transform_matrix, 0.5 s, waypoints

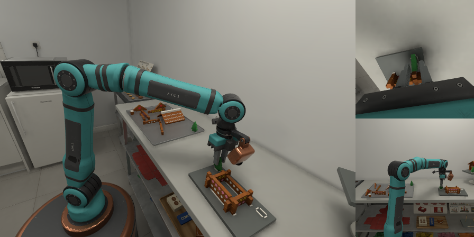R 381 -574 62, 0 1 -100, 91 -42 0, 24. Camera -132 -738 473, 73 54 -42, 62 -79 5
matrix: 0.417 0.909 0.002 0.381 0.909 -0.417 0.006 -0.574 0.007 -0.001 -1.000 0.062; gripper: 0.024

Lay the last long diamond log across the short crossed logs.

matrix: 0.409 0.913 -0.002 0.399 0.913 -0.409 -0.001 -0.509 -0.002 -0.002 -1.000 0.126; gripper: 0.018
